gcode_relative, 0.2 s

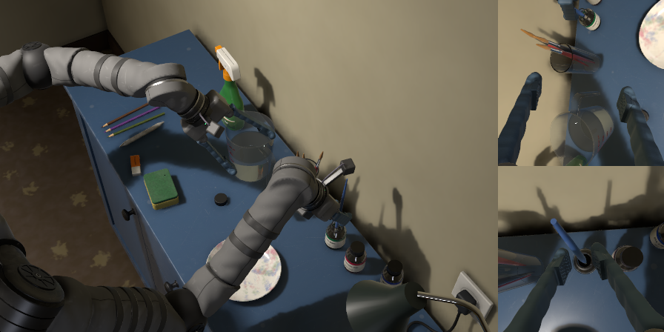R 685 -368 923, 53 -9 -84, -18 -98 0, 27. L 615 -168 1033, 44 -46 -77, -76 27 -59, 100. Camera -57 -838 2131, 45 45 -77, 69 -72 -2

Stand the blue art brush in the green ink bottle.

T1 G91 G1 X0.0 Y0.0 Z0.0 A0.0 B0.0 C0.0 S37.5
